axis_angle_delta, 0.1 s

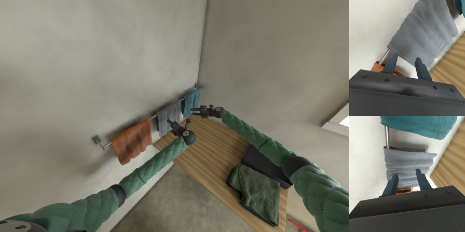R 963 -24 1132, 30 91 -28, 21 -35 -91, 47. L 778 134 1145, 73 66 -18, 20 -46 -86, 47. Base. Head 9 37. Camera 152 11 1705, 78 12 -61, 15 -99 0

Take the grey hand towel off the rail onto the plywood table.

right position: 0.7 1.1 1.1; rotation: 0.86 0.49 -0.14 7.1; gripper: 5.0
left position: 0.0 0.3 0.8; rotation: 0.92 0.32 -0.22 8.9; gripper: 5.0
base: 0.0 0.0 0.0
